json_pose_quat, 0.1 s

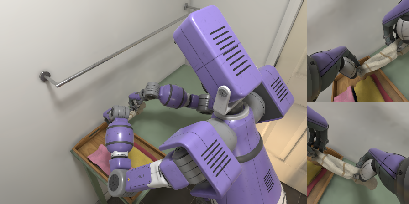R 584 -24 141, 8 9 -99, 100 -1 8, 9, tips 13 34 124, 22 58 126, 4 58 127, -12 50 122. L 576 118 141, 8 -8 -99, -100 1 -9, 1, tips 17 -39 123, 21 -58 126, 3 -53 125, -12 -49 121. Base. Camera -109 488 972, 53 -51 -68, -71 -71 -2
{"right": {"position": [0.584, -0.024, 0.141], "rotation": [0.002, -0.708, -0.703, -0.062], "gripper": 0.009, "thumb": [0.013, 0.034, 0.124], "index": [0.022, 0.058, 0.126], "middle": [0.004, 0.058, 0.127], "ring": [-0.012, 0.050, 0.122]}, "left": {"position": [0.576, 0.118, 0.141], "rotation": [0.001, -0.702, 0.710, -0.059], "gripper": 0.001, "thumb": [0.017, -0.039, 0.123], "index": [0.021, -0.058, 0.126], "middle": [0.003, -0.053, 0.125], "ring": [-0.012, -0.049, 0.121]}, "base": [0.000, 0.000, 0.000]}

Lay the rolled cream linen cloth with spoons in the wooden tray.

{"right": {"rotation": [0.002, -0.709, -0.702, -0.061], "gripper": 0.000, "thumb": [0.016, 0.049, 0.120], "index": [0.021, 0.048, 0.123], "middle": [0.004, 0.052, 0.124]}, "left": {"position": [0.575, 0.118, 0.141], "gripper": 0.000, "thumb": [0.016, -0.049, 0.120], "index": [0.021, -0.051, 0.123], "middle": [0.004, -0.050, 0.124]}, "base": [0.000, 0.009, 0.005]}
